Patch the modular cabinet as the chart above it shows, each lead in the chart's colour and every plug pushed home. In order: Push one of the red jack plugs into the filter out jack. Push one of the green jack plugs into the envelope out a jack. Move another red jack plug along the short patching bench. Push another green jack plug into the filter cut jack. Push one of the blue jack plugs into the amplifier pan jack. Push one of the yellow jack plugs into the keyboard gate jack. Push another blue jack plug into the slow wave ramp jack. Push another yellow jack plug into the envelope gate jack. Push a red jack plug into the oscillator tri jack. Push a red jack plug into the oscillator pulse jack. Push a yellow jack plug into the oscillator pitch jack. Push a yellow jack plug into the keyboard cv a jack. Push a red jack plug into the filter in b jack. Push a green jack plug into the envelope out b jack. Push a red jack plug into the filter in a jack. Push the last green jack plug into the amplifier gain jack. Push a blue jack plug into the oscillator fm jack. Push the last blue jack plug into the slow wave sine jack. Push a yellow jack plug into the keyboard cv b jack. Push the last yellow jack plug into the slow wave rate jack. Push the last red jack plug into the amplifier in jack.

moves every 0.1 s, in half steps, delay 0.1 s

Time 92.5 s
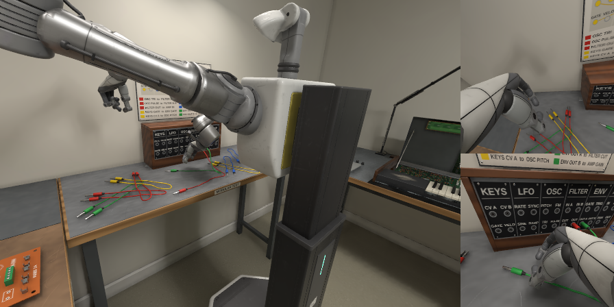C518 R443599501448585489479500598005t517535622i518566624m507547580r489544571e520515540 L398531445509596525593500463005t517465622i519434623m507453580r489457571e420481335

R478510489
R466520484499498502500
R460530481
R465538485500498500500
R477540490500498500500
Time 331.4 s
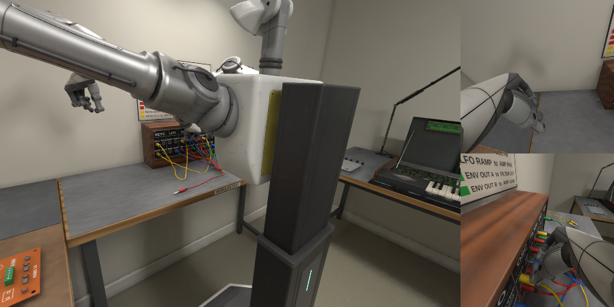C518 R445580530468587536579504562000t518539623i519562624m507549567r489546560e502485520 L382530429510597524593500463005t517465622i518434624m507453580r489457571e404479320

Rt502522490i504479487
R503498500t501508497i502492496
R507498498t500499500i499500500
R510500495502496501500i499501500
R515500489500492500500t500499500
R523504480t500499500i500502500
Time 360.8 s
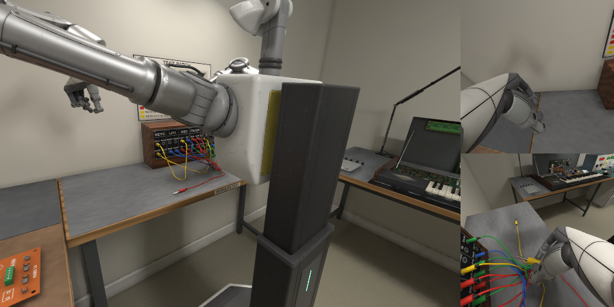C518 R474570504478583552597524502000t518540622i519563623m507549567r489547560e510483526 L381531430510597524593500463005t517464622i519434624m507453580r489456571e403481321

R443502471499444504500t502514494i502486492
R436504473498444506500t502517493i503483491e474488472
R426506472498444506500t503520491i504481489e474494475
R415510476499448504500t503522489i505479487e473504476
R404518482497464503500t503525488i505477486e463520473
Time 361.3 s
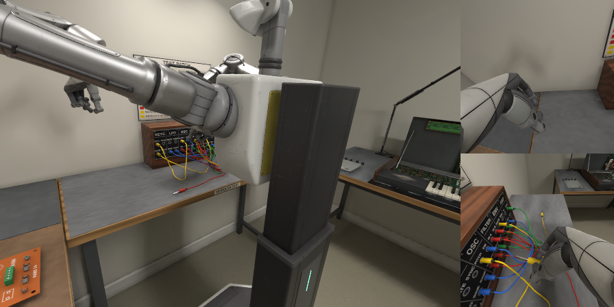C518 R455571496453582533583528548000t518540622i519563623m507549567r489547560e503481519 L381531430509597524593500463005t517464622i519434624m507453580r489456571e402481321

R396524491497482503500t503526487i505476485e455534469
R405528505499492502500t504526487i506475485
R426530518t503526487
R452524524500500503500t503526487
R470518525t504527487
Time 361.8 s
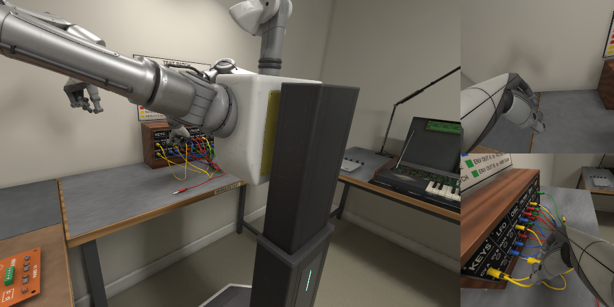C518 R430577495448582523573528562000t518540622i519563623m507549567r489547560e493488512 L381531430510597524593500463005t517464622i519434624m507453580r489456571e402481321

R485510517t504527486
R494504510t503525488i505477486
R499502504t503519491i504482490m500501499r500501499
Rt502514494i503487493r500501498
Rt502512495i502489495r500500499
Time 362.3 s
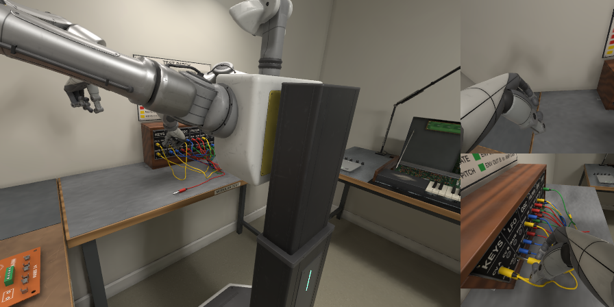C518 R425580499447582523573529562000t518540622i519563623m507549567r489547560e492491511 L381531430509597524593500463005t517464622i519434624m507453580r489456571e403481321

Rt502512495
Rt502512495m500499501
hold
R504498501
R506498502
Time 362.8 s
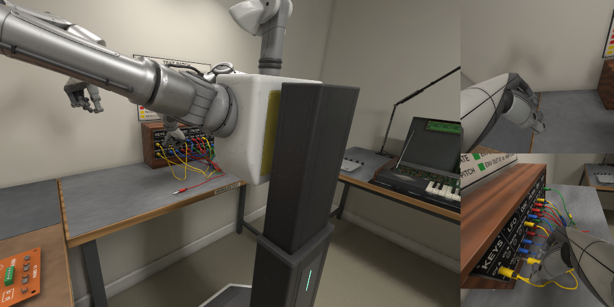C518 R425581499447582523573529562000t518540622i519563624m507549567r489547559e492491512 L381531430510597524593500463005t517464622i519434624m507453580r489456571e402481321

R506498502
hold
hold
R498498506498504499500
R491496511497508497500
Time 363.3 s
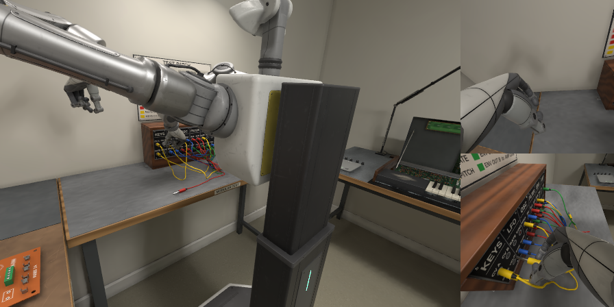C518 R426581499447582523573529562000t518540622i519563624m507549567r489547559e492491512 L381531430510597524593500463005t517464622i519434624m507453580r489456571e402481321

R488496514495508496500
R491498513
R492498512500502500500
R495498509
R496496507
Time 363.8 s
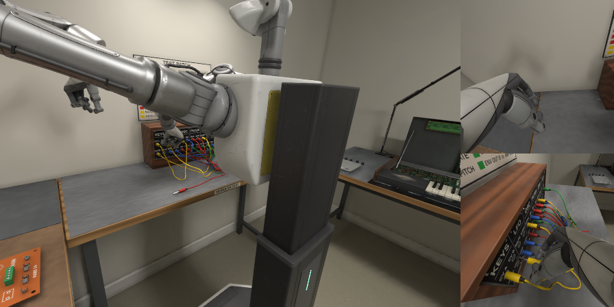C518 R423581502450583524577529557000t518540622i519563624m507549567r489547559e492493512 L381531430510597524593500463005t517464622i519434624m507453580r489456571e402481321

R498498506
hold
hold
Rt502514495i503487493r500500501
Rt502517493i503484491
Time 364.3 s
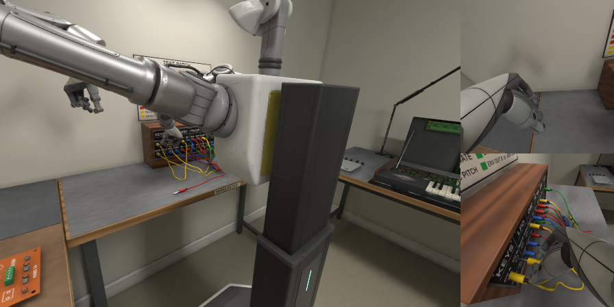C518 R422580503450583524576529558000t518540622i519563624m507549567r489547559e491493512 L381531430510597524593500463005t517464622i519434624m507453580r489456571e402481321

Rt503521491i504480488
R500498503t502516494i503485492m500500499
R498498506t502515494
R498498509t502518492i503483491
R498498506t501513495i500488494r500500499
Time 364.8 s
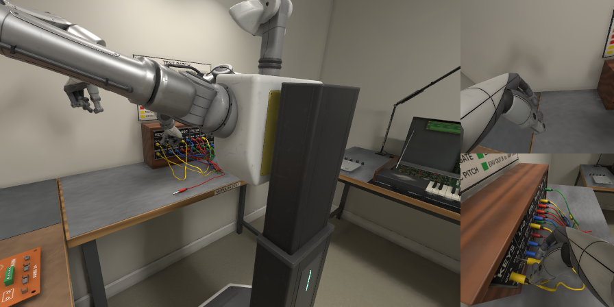C518 R421581504450583524577529558000t518540622i521563624m507549567r489547560e491494512 L381531430510597524593500463005t517464622i519434624m507453580r489456571e402481321

Rt502512495m500500501
Rt502515494i501486492
R503498503t502518492i503483490r500500501
Rt502513495i502488494
Rt502514494i500487493
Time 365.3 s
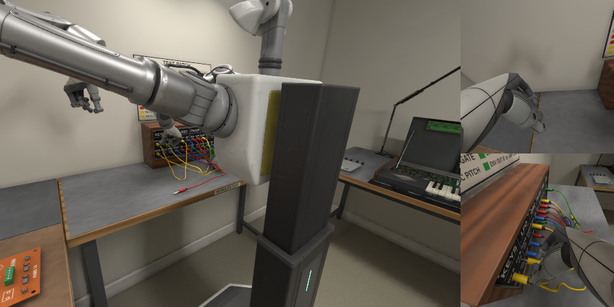C518 R420580505450583524577529557000t518540622i521563623m507549567r489547559e491494512 L381531430510597524593500463005t517464622i519434624m507453580r489456571e402481321

Rt503517493i496485491
Rt503514494i501487493r500500499
Rt503517493i503485492
Rt503520491i503482490
Rt503518492i503484491
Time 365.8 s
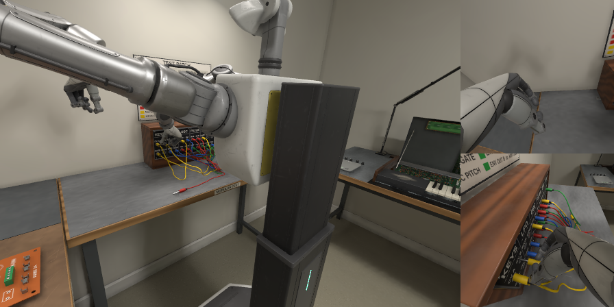C518 R420580505450583524576529558000t518540622i519562623m507549568r489547560e491494512 L381531430510597524593500463005t517464622i519434624m507453580r489456571e402481321

Rt502513494i501489494m500500499
R500498503
R496498507
R495498509t503516493i502486492m500500501r500500501
R495498509t503519491i503483490
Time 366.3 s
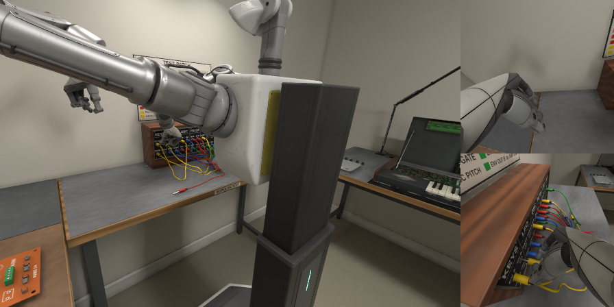C518 R420580505450583524576529558000t518540622i519563623m507549567r489547559e491494512 L381531430510597524593500463005t517464622i519434624m507453580r489456571e402481321

Rt504522490i504481489
R500500506t504524488i504478487
R499498507t504527486i502475484
Rt505527486
R500498506t505528485i505476484
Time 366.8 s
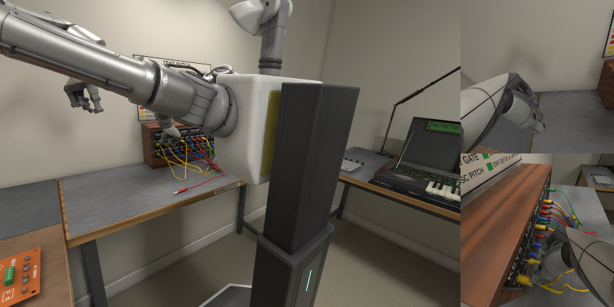C518 R419580507450583524577529558000t518540622i519562623m507549568r489547560e491494512 L381531430510597524593500463005t517464622i519434624m507453580r489456571e402481321

R498498506t505528485
R496498507
R496500510
R494500513
R492500515
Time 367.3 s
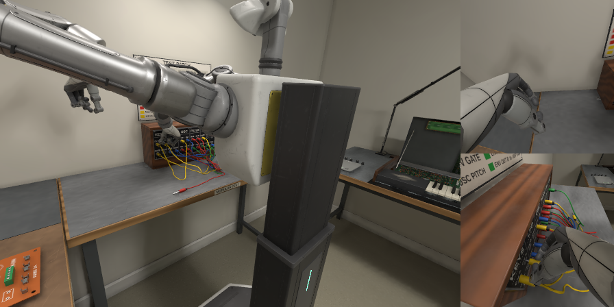C518 R418580508450583524576529558000t518540622i519562623m507549568r489547560e491495512 L381531430509597524593500463005t517464622i519434624m507453580r489456571e402481321

R491498516
R491498516
R494498513
R494498513
hold
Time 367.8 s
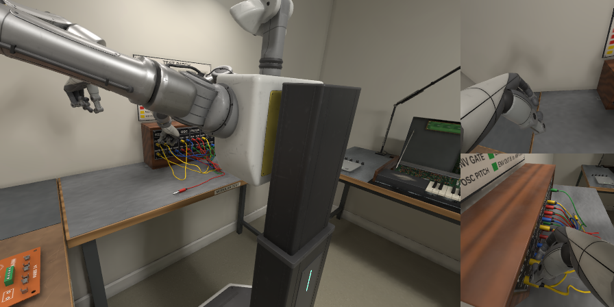C518 R417580509451584524576529558000t518540622i519562623m507549568r489547560e491496511 L381530429509597524593500463005t517464622i519434624m507453580r489456571e402481321

Rt503527486
Rt503525488i505477486
R498498509t501512496i502489495
R503496503500500500500t500499500i500500501
R506496500i500501500
hold
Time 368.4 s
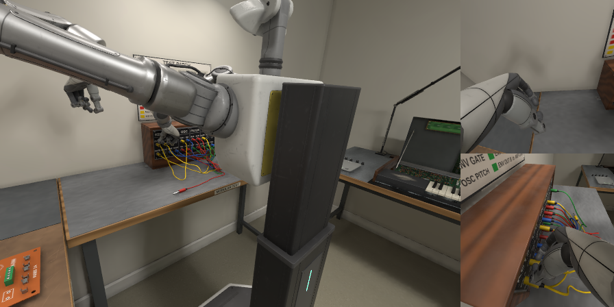C518 R417580509451584524576529558000t518539623i519562624m507549568r489547560e491495511 L381531430510597524593500463005t517464622i519434624m507453580r489456571e402481321

R508492497t500499500i500502500
R512484495t500498500i500503500
R525470493 L512494505
R542458492t500498500m500499505r500498504 L522492514501500498500
R562446499500496500500m500499506r500497507 L539498529503502500500
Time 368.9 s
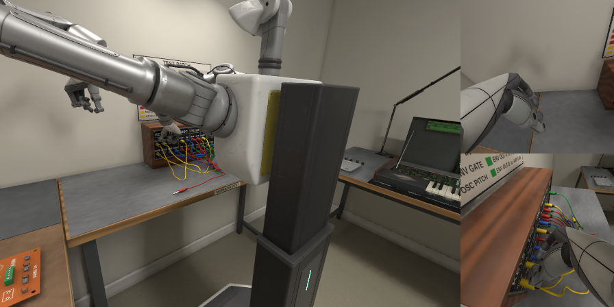C518 R420576508450583524576529558004t517536622i519565623m507549568r489547560e492492513 L382530431510597524593500463005t517464622i519434624m507453580r489456571e402481321

R581440507500492497500m500500506r500497507 L557508542503502500500
R599436520500484494500m500500507r500499506 L574520555504504498500e470482559
R608438531499474492500m500500506r500500504 L586530565507504498500e465478579
R612442539501466487500m500499504r500500503 L594536572508506497500e462476595
R613446544502462486500m500500502 L597538574508506497500
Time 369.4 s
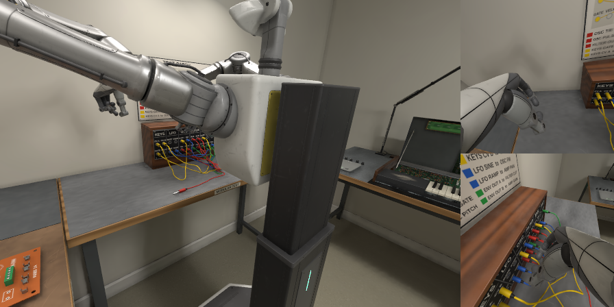C518 R443561512450585517568526569005t517536623i519566623m507547578r489544570e511477523 L399535444512595528592500460005t517464622i519434624m507453580r489456571e396477333

R612448548503458484500 L594540572510506495500
R614450552505454483500m500500501 L594542569510506495500
R614452552506452484500e659464525 L594544569510506495500e475496638
R613456554508450485500e668474515 L595544570511508496500e483502647
R614456555508450485500e676488506 L595544570511508496500e491514652
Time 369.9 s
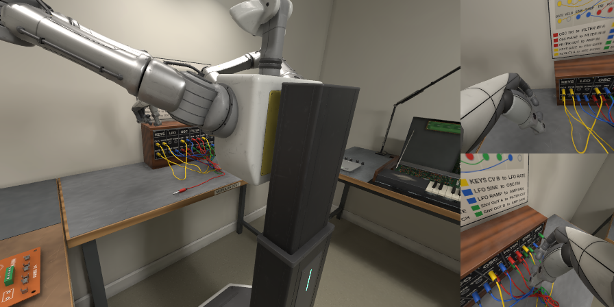C518 R471549524458591502538516591005t517535623i519566623m507547580r489544571e548465534 L423547463517592534589500455005t517464622i519434624m507453580r489456571e388473365

R613458556510452485500e681504494 L594546572511506494500e499526653
R611458558511454488500e683518480 L592548571511506494500
R610460557511456488500 L591548569510506495500
R610462557511460491500 L591550566508506497500
R609464558509464492500 L588552567508506497500
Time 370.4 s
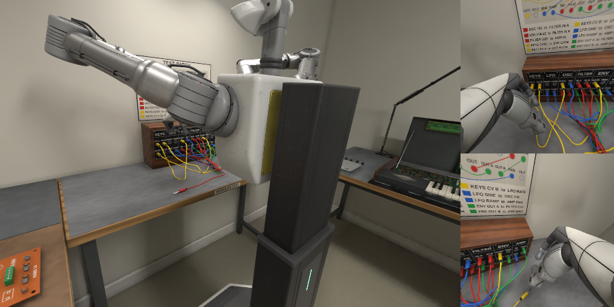C518 R501538539470595494498505600005t517535623i519566623m507547580r489544571e596467530 L448559481524588541586500450005t517464622i519434624m507453580r489456571e389480404

R598466552508472494500 L580548560508504497500
R584470544507480495500 L567542551505502497500e538548590
R562478533505488497500 L548534537505502497500e532536563
R545484524 L533526523
R526488512 L519518512
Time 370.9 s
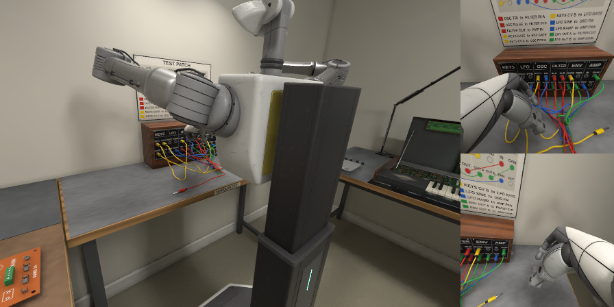C518 R523531551474597495479500598005t517535623i519566623m507547580r489544571e627479515 L466571495528585544585500447005t517464622i519434624m507453580r489456571e400493431

R516492506500500500500 L509510505
L503504500
hold
L500500497
hold
R500498497
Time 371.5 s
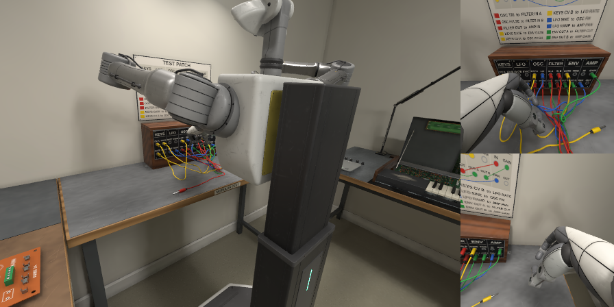C518 R526530553474596494479500598005t517535623i519566623m507547580r489544571e631481512 L468573497528585545585500447005t517464622i519434624m507453580r489456571e402496435

hold
hold
R498498493
hold
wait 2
B500498500
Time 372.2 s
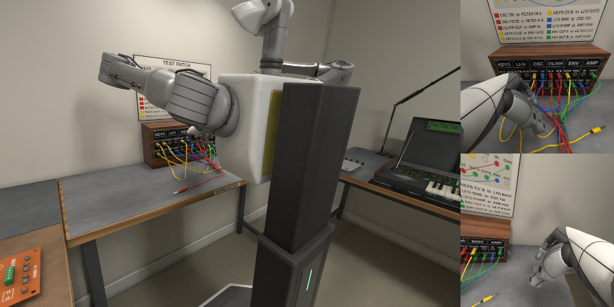C518 R526531552474597494479500598005t517535623i519566623m507547580r489544571e631481513 L468573497528585545585500447005t517464622i519434624m507453580r489456571e402496435

B500490500
R500498497 B500476500
B500462500
B499452499
B499448499
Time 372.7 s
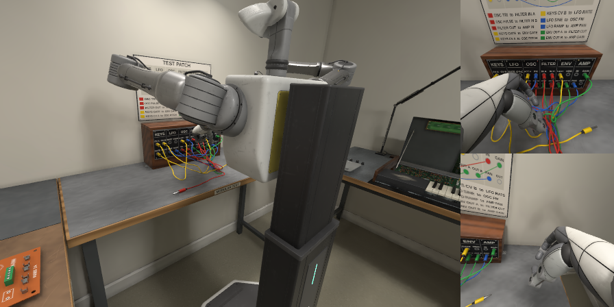C518 R534530559475597495479500598005t517535623i519566623m507547580r489544571e637481518 L475573504528585545585500447005t517464622i519434624m507453580r489456571e409496441

B500448499
B500454500
B500465500
L492498491 B500479500
hold
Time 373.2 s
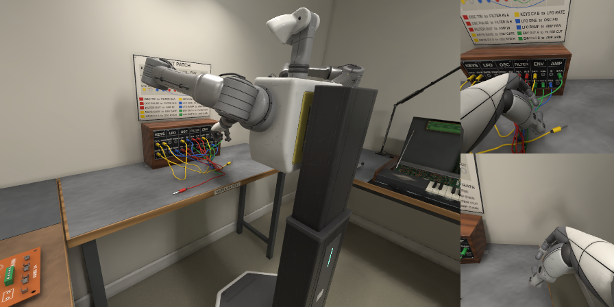C518 R553531575474596494479500598005t517535623i519566623m507547580r489544571e656481534 L495573520528585544585500447005t517464622i519434624m507453580r489456571e427496457

hold
hold
hold
hold
hold
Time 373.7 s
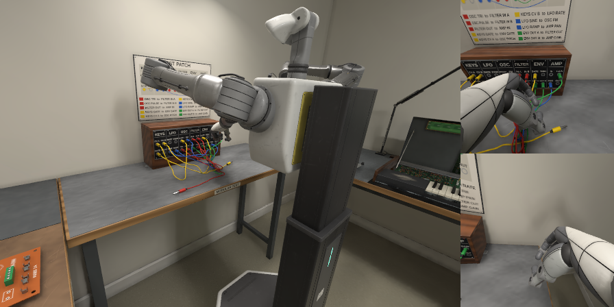C518 R553530575475597495479500598005t517535623i519566623m507547580r489544571e657481535 L494573519528585545585500447005t517464622i519434624m507453580r489456571e429496458

hold
hold
hold
hold
L501514498
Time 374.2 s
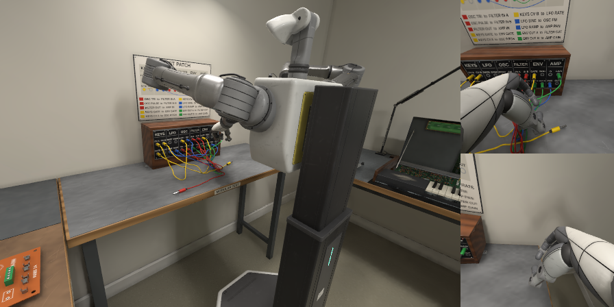C518 R553530575474597495479500598005t517535623i519566623m507547580r489544571e657481535 L495573520528585545585500447005t517464622i519434624m507453580r489456571e429496458

L503532500
L503554503
L505570507
L505582507
L505580507
